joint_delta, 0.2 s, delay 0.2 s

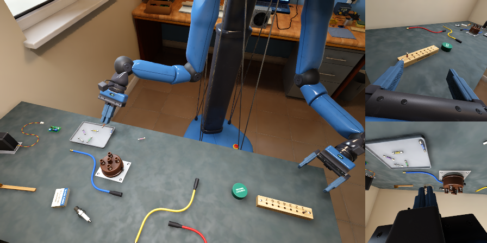R joints 73 -2 117 24 -78 129, 300 -626 117, 55 -43 -72, 40 89 -23, 6. L joints 11 18 70 70 -78 92, 612 110 76, 36 -87 -34, -92 -38 0, 94. Torso joints 672. Base. Camera 849 -411 708, -65 11 -75, 14 99 3

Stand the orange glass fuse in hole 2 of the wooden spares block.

R376475605483427257501 L500500500500500500500 B500500500
